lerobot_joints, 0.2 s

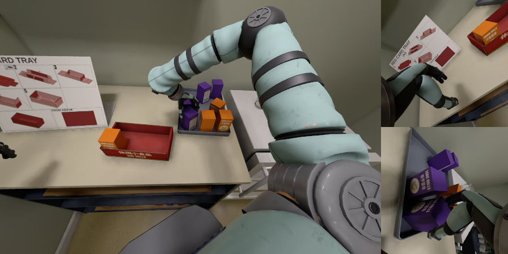R joints 118 50 -123 94 136 -112 164, 489 -269 107, -31 -7 -95, 21 -98 0, 69, tips 13 -2 104, 18 80 105, 4 80 105. L joints 45 85 -26 121 98 -77 51, 477 290 162, 0 0 -100, -94 35 0, 49, tips 13 -9 104, 17 -71 105, 3 -70 105. Torso joints 232. Base. Head -30 43. Camera 137 -41 503, 53 -37 -76, -50 -86 7
{"right_j1.pos": 117.8, "right_j2.pos": 49.8, "right_j3.pos": -122.6, "right_j4.pos": 94.1, "right_j5.pos": 136.0, "right_j6.pos": -111.7, "right_j7.pos": 164.1, "right_grip.pos": 86, "right_thumb_x.pos": 12.7, "right_thumb_y.pos": -1.8, "right_thumb_z.pos": 104.3, "right_index_x.pos": 18.0, "right_index_y.pos": 80.1, "right_index_z.pos": 105.4, "right_middle_x.pos": 3.5, "right_middle_y.pos": 80.3, "right_middle_z.pos": 105.4, "left_j1.pos": 44.6, "left_j2.pos": 85.0, "left_j3.pos": -25.7, "left_j4.pos": 121.4, "left_j5.pos": 97.9, "left_j6.pos": -76.9, "left_j7.pos": 51.0, "left_grip.pos": 61, "left_thumb_x.pos": 12.6, "left_thumb_y.pos": -8.7, "left_thumb_z.pos": 104.1, "left_index_x.pos": 17.4, "left_index_y.pos": -70.6, "left_index_z.pos": 105.5, "left_middle_x.pos": 3.3, "left_middle_y.pos": -70.2, "left_middle_z.pos": 105.4, "t1.pos": 232.3, "forward.pos": 0.0, "left.pos": 0.0, "turn_left.pos": 0.0, "pan.pos": -30.2, "tilt.pos": 42.8}

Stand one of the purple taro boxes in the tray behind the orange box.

{"right_j1.pos": 117.8, "right_j2.pos": 49.9, "right_j3.pos": -122.6, "right_j4.pos": 94.2, "right_j5.pos": 135.9, "right_j6.pos": -111.6, "right_j7.pos": 164.1, "right_grip.pos": 81, "right_thumb_x.pos": 12.7, "right_thumb_y.pos": 2.2, "right_thumb_z.pos": 104.3, "right_index_x.pos": 18.0, "right_index_y.pos": 78.1, "right_index_z.pos": 105.4, "right_middle_x.pos": 3.5, "right_middle_y.pos": 78.3, "right_middle_z.pos": 105.4, "left_j1.pos": 44.7, "left_j2.pos": 84.9, "left_j3.pos": -25.8, "left_j4.pos": 121.3, "left_j5.pos": 97.9, "left_j6.pos": -76.9, "left_j7.pos": 50.9, "left_grip.pos": 61, "left_thumb_x.pos": 12.4, "left_thumb_y.pos": -8.7, "left_thumb_z.pos": 104.4, "left_index_x.pos": 17.3, "left_index_y.pos": -69.9, "left_index_z.pos": 105.4, "left_middle_x.pos": 3.4, "left_middle_y.pos": -70.4, "left_middle_z.pos": 105.4, "t1.pos": 232.3, "forward.pos": 0.1, "left.pos": -0.1, "turn_left.pos": 0.0, "pan.pos": -30.2, "tilt.pos": 42.8}
